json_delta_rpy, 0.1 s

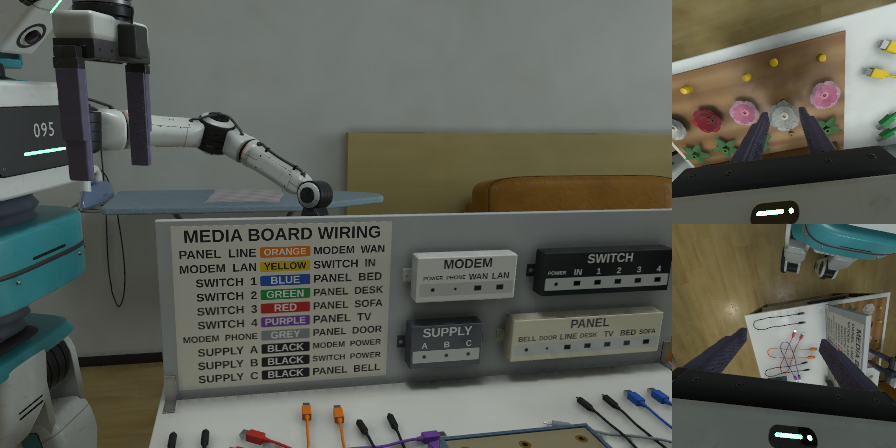R 341 -149 453, 0 0 -100, 0 100 0, 128. L 513 345 70, 4 -14 -99, 97 22 1, 53. Base. Camera 692 -777 538, -12 97 -23, 99 13 2

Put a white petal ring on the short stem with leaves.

{"left": {"position": {"x": 0.7, "y": -11.2, "z": 14.9}, "rotation": {"roll": 0.0, "pitch": 0.1, "yaw": 0.5}}}
